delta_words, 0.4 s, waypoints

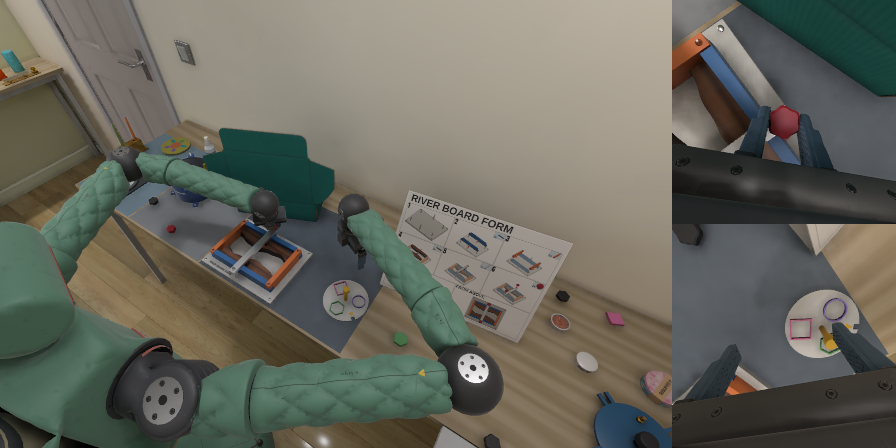R 45 886 655, 0 100 0, 48 0 -88, 105. L -243 945 832, -6 92 39, 99 0 16, 31. Base. Camera 1039, -1 75 66, 100 1 0

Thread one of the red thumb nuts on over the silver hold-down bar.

R away 1 L down 5 tipaway 0 close 31 B500500500
